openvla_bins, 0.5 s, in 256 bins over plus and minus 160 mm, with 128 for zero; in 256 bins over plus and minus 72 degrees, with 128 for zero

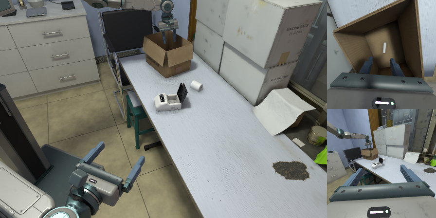R -112 116 570, 39 -55 74, 92 25 -29, 110. L 37 -417 1348, 11 73 68, -98 19 -5, 50. Camera 762, 0 -75 -66

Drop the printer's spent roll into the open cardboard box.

128 128 128 128 128 128 255 128 87 90 128 128 128 199
